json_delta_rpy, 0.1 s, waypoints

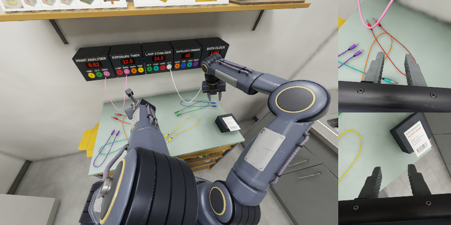R 532 -265 291, 3 -36 -93, -28 -90 33, 42. L 463 190 270, 60 43 -67, 58 -81 0, 33. Base. Head 0 50. Camera 50 -1 740, 64 0 -77, 0 -100 0

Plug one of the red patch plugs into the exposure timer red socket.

{"right": {"position": {"x": -33.5, "y": 36.5, "z": -31.5}, "rotation": {"roll": 6.5, "pitch": 9.5, "yaw": -13.5}}, "left": {"position": {"x": -34.0, "y": 53.5, "z": -62.6}, "rotation": {"roll": -0.4, "pitch": 0.6, "yaw": 4.0}}, "base": {"forward": 0.5, "left": 0.0, "turn_left": 0.0}, "head": {"pan": 0.2, "tilt": -0.3}}
